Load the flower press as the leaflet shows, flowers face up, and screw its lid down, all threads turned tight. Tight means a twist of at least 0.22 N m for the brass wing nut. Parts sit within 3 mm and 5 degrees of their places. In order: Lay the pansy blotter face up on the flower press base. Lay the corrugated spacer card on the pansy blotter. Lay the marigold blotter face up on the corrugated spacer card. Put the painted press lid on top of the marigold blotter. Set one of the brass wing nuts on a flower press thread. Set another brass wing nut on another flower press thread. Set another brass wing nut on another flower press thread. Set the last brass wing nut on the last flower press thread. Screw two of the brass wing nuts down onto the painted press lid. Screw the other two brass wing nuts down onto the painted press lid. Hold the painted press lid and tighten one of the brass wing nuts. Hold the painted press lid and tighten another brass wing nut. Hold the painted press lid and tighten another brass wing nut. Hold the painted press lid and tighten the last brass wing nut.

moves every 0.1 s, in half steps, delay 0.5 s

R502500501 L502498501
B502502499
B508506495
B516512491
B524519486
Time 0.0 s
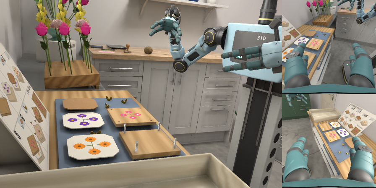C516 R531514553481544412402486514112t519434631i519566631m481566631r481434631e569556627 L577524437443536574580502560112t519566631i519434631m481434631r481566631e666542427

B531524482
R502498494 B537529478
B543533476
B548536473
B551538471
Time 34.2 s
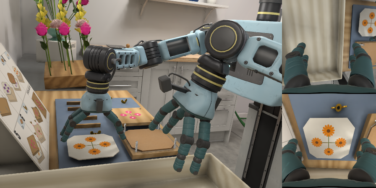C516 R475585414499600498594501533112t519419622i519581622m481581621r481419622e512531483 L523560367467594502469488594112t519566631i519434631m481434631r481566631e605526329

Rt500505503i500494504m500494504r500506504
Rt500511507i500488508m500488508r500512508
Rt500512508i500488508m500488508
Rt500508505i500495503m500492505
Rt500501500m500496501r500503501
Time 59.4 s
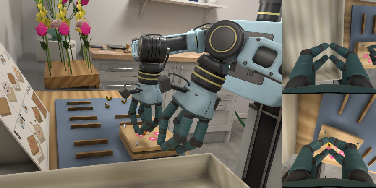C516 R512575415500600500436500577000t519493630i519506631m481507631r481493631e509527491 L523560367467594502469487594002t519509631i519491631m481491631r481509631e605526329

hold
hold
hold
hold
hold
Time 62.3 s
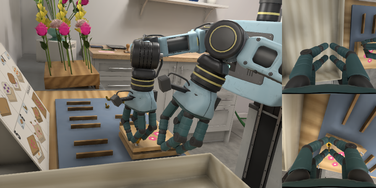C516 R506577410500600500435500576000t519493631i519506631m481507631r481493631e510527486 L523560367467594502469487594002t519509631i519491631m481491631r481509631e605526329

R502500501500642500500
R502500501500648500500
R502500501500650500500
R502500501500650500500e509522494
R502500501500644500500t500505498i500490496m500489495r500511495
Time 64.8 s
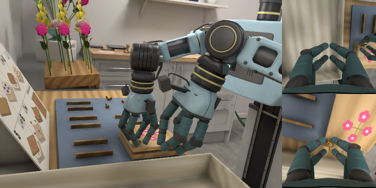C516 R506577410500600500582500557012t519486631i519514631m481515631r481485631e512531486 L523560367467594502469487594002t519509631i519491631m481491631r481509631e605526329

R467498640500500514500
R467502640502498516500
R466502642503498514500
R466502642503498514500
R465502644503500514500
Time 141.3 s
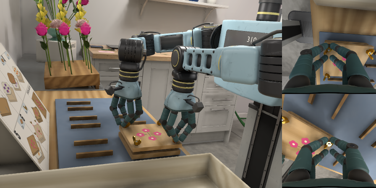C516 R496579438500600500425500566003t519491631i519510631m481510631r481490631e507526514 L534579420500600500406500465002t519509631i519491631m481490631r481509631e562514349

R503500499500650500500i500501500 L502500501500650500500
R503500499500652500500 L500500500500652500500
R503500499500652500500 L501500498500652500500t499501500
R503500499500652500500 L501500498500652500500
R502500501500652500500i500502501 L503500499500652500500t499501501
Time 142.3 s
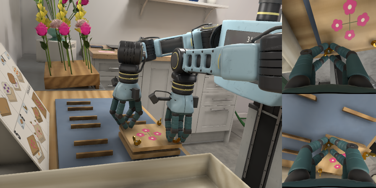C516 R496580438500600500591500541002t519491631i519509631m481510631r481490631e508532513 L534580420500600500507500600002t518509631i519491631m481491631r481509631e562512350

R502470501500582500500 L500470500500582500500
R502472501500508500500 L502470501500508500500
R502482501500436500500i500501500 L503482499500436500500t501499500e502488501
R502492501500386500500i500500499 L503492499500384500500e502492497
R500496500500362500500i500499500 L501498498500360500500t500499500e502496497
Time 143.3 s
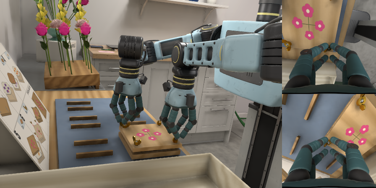C516 R496576438500600500591499458004t519491631i519511631m481510631r481490631e509532513 L534576420500600500580500560002t519509631i519491631m481491631r481509631e562508350

R502498501500350500500 L503500499500348500500e501498498
R502500501500350500500 L503500499500348500500
R502498501500350500500 L502498501500348500500
R502500501500348500500 L503500502500350500500
R502498501500348500500 L503500502500350500500
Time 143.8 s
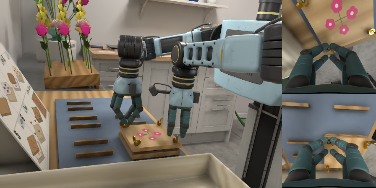C516 R496576438500600500582500557003t519491631i519510631m481510631r481490631e508529513 L534576420500600500489500599002t518509631i519491631m481491631r481509631e562509349

R502498501499348502500 L502500501500350500500e498500503
R502502501500354500500 L502502501500354500500
R502516501500380500500 L502516501500378500500
R502528501500418500500 L502528501500416500500
R503528499498492499500 L503528499500490500500
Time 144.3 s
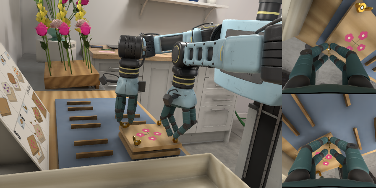C516 R496576438500600501493499600003t519491631i519510631m481510631r481490631e507526513 L534576420500600500409500541002t518509631i519491631m481491631r481509631e562509349

R502516501500562500500 L501516498500558500500
R502506501500610500500 L503506499500608500500
R502502501500634500500 L502502501500630500500
R502502501500642500500 L502502501500638500500e499494502
R502502501500646500500 L502500501500640500500
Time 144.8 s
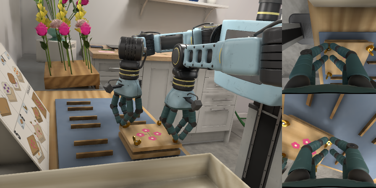C516 R496579438500600501422499562003t519491631i519510631m481510631r481490631e507526514 L534579420500600500408500460002t518509631i519491631m481491631r481509631e562511350

R503500499500646500500i500501500 L502500501499640502500t500501500
R503500499500640500500 L502500501499634502500
R503500499500602500500 L502500501500598500500
Ri500502501 L501500498500558500500
Lt500502501
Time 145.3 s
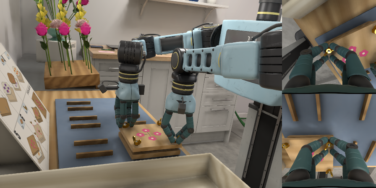C516 R496580438500600500487500599002t519491631i519509631m481510631r481490631e507528513 L534580420500600500406500533001t519508631i519491631m481491631r481509631e562510350

Lm500498501
Lt500502501
R503500499502502501500 Lt499502501
Ri500503501
Lm500497501
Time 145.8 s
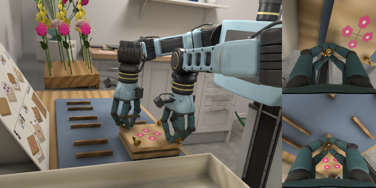C516 R496580438500600500556500583002t519491631i519509631m481510631r481491631e508530513 L534580420500600500449500586001t519508631i519491631m481492631r481509631e562510350

L502500501t499502500
Ri500503501
Lt500502500
Lm500497501
R502500501500508500500i500503501r500499500 L502500501500508500500
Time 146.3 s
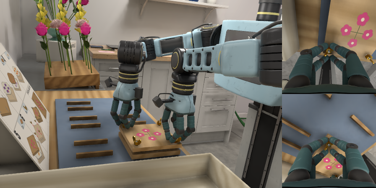C516 R496580438500600500558500581002t519491631i519509631m481510631r481491631e508530513 L534580420500600500451500587002t519509631i519491631m481492631r481509631e562510350

R502500501500544500500 L502500501500544500500
R502500501500580500500i500504501 L503500499500578500500t500502501e500494500
R503500499500576500500 L503500499500574500500m500497501
R503500499500550500500 L502500501500548500500
Rr500498501 L502500501m500496501
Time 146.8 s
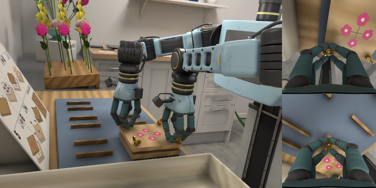C516 R496580438500600501558500581002t519491631i519509631m481510631r481491631e508530513 L534580420500600500451500587002t519509631i519491631m481491631r481509631e562510350

Ri500504502 Lt499503501
hold
hold
hold
R503500499500462500500 L503500499500462500500t499503502
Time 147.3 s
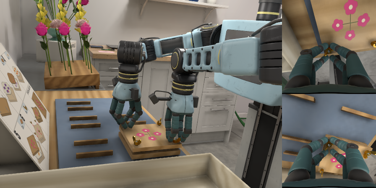C516 R496580438500600500585499553002t519491631i519509631m481510631r481491631e508531513 L534580420500600500487500599002t519509631i519491631m481492631r481509631e561509350

R503498499500430500500r500498501 L503496499500430500500m500496502
R502478501500432500500i500505501 L503474499500432500500
R506454506i500503501r500500499 L498450496m500499500
R522444528i500499500r500501500 L474442474500486500500t500498499m500502499
R542448553i500497499 L447448449500502500500m500503499
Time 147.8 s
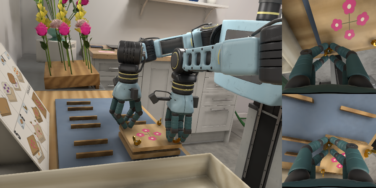C516 R496580438500600501583499556003t519491631i519509631m481510631r481490631e508531513 L534580420500600500483500599002t519509631i519491631m481491631r481509631e561509350

R567464569r500501500 L419466434500510500500t501498499
R587482568500500500500i500498499 L396484436500516500500
R603498543 L383498463499518502500
R608510517 L381508490499518502500e457504548
R595520504501502498500 L401520503499514502500
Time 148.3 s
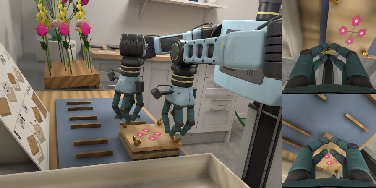C516 R499573441500600500563500578005t519491631i519512632m481510631r481490631e508528516 L531572416500600500457500590003t518510632i519491631m481489632r481509631e564506348

R573526504 L425528502
R546522506 L456526498
hold
hold
hold
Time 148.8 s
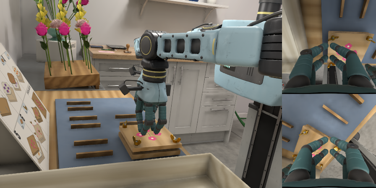C516 R517572449499600500563500578004t519491631i519511631m481510631r481490631e509530524 L509572409501600501466500594002t519510632i519491631m481491631r481509631e559507353

hold
hold
hold
R509498494 L512498503
R515502488 L518502505
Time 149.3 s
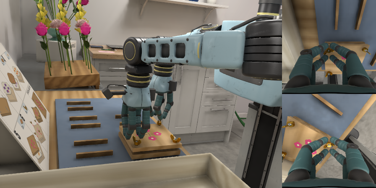C516 R522575450500600500564500577004t519491631i519511631m481510631r481490631e510532524 L503575409500600500468500595002t519510632i519491631m481491631r481509631e557509356

R515516488 L518516505
R510528492500508500500 L512530503500508500500
R504528498500546500500 L506528502500546500500
R502518501500590500500 L503518502500588500500
R502506501500626500500 L502506501500620500500
R503502499500642500500 L503500499502636501500
R503500499500648500500e503504502 L501500498502642501500
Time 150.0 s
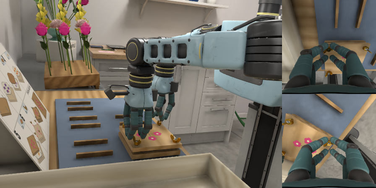C516 R524576448500600500564500577004t519491631i519511631m481510631r481490631e510533522 L505576410500600500468500595002t519510632i519491631m481491631r481509631e558509355

R502500501500650500500 L500500500500644500500m500499500
R502498501500650500500 L500500500500646500500
R502496501500646500500e504512500 L500498500500642500500m500497501
R502484501500622500500 L500482500500618500500
R502470501500582500500 L500470500500580500500
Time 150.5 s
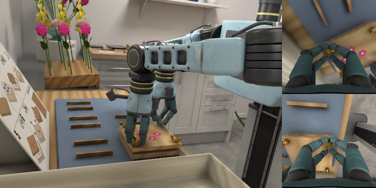C516 R524579448500600500598500519003t519491631i519510631m481510631r481490631e511537522 L506579410500600500533500594002t519510632i519491631m481492631r481509631e558511355

R502470501500508500500e490474494 L502470501500506500500m500497501
R503480499500436500500r500499500e486460500 L503480502500436500500m500497501
R503492499500386500500e486460503 L503490502500384500500m500499500
R502498501500362500500 L502496501500362500500m500501500
R502498501500352500500 L503500499500352500500e499494502
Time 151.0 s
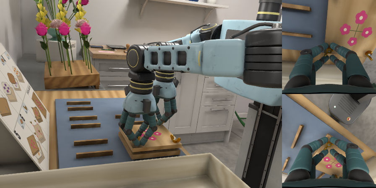C516 R524578448500600500572500431003t519491631i519510631m481510631r481491631e512538522 L506578410500600500595500530002t519510632i519491631m481492631r481509631e558511355

R502498501500350500500 L503500499500350500500
R502498501500350500500 L503498499500350500500
R502500501500350500500 L502498501500350500500
R500500500500348500500 L502498501500348500500
R503500499500348500500 L502500501500348500500
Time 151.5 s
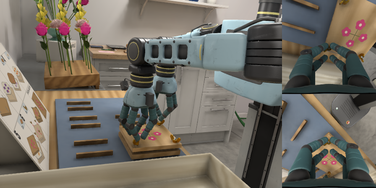C516 R524575448500600500597500475003t519491631i519510631m481510631r481490631e510531522 L506575410500600500568499574002t519509632i519491631m481490631r481509631e558509355

R503500499500348500500 L503500499499348502500e498492503
R503498499497348501500 L503500499500350500500
R502498501498348499500 L503498499500350500500
R502498501500350500500 L502498501500348500500
R502498501500350500500 L502498501500348500500
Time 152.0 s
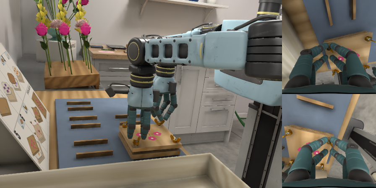C516 R524575448500600501570499571003t519491631i519510631m481510631r481490631e509528522 L506575410500600501471499596002t519509632i519491631m481491631r481509631e558509355

R503502499499354502500 L502502501500354500500
R502516501500378500500 L502516501500380500500
R502530501500418500500 L502530501500418500500
R500528500500494500500 L503528499500492500500
R503518499500564500500 L503518499500564500500e499502502
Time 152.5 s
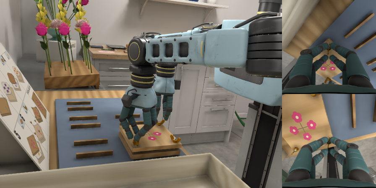C516 R524575448500600501473500596003t519491631i519510631m481510631r481490631e508525522 L506575410499600500403499523002t519509632i519491631m481491631r481509631e558507355

R503506499500614500500 L503506499500614500500e500502500
R502502501500638500500 L502502501500638500500
R502500501500648500500 L502500501500648500500
R502500501500650500500 L502500501500650500500t499501500
R502500501500652500500e504512498 L503500499500652500500
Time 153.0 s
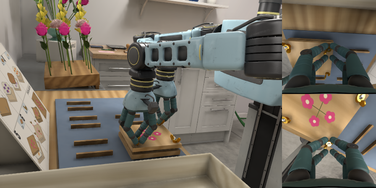C516 R524578448500600501423500564003t519491631i519510631m481510631r481490631e508526522 L506578410499600500407499463002t519509631i519491631m481491631r481509631e557509355

R502500501502652501500 L503500499500652500500
R503500499502652501500 L502500501500652500500
R503500499502652501500 L502500501500652500500m500499500
R502500501500650500500 L500500500502652501500e499500502
R502500501500650500500 L501500498502650501500m500499499
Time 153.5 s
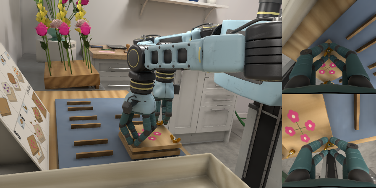C516 R524579448501600500512500599003t519491631i519510631m481510631r481490631e509530523 L506579410500600500418500558002t519509631i519491631m481491631r481509631e557510355

R502500501500652500500r500500501 L501500498502650501500
R502500501500652500500 L502498501500652500500
R502500501500652500500 L502498501500652500500
R502498501500646500500 L502496501500646500500m500499501
R502484501502622501500 L502482501500622500500t500499500
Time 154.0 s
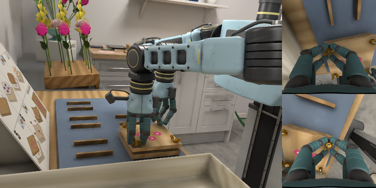C516 R524579448500600500592499540003t519491631i519509631m481510631r481490631e510533522 L506579410500600500509500600002t518509631i519491631m481491631r481509631e557510355

R503470499500582500500 L502470501500582500500
R503472499500508500500 L502470501500508500500m500499501
R503480499500436500500r500500499e486462500 L502480501500436500500e500486500
R502492501500384500500e484454502 L502492501500384500500e500488500
R500496500500362500500e486456503 L501498498500362500500m500501500
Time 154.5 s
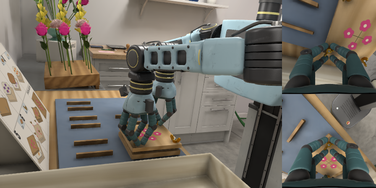C516 R524579448500600500581500442003t519491631i519510631m481510631r481491632e512537522 L506579410501600500590499544003t518510631i519491631m481491630r481509631e557511355

R502498501500354500500 L503498499500352500500
R502498501500350500500 L503498499500350500500
R502500501500348500500 L502498501499350502500
R502498501500348500500 L502500501499350502500
R502500501500350500500 L502500501500350500500
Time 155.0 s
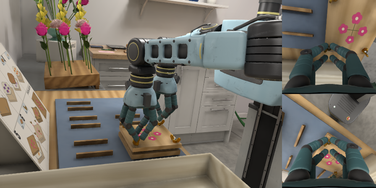C516 R524575448500600500590500457003t519491631i519510631m481510631r481491631e510532522 L506575410501600500581499559002t518509631i519491631m481490631r481509631e558508355

R503500499500350500500 L503500499500348500500
R503498499500350500500 L503498499500348500500e498494503
R503498499500348500500 L503498499500348500500
R502498501500348500500 L502498501500348500500
R502500501497348501500 L502500501500348500500
